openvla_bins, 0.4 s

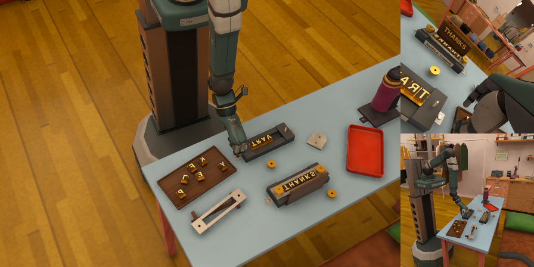R 113 50 1338, -2 61 79, 37 74 -56, 16, tips 15 25 124, 16 69 125, 6 43 73. Camera 1894, -1 -59 -80

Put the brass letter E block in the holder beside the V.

72 155 111 126 133 151 44 128 128 128 128 128 128 128 128 128
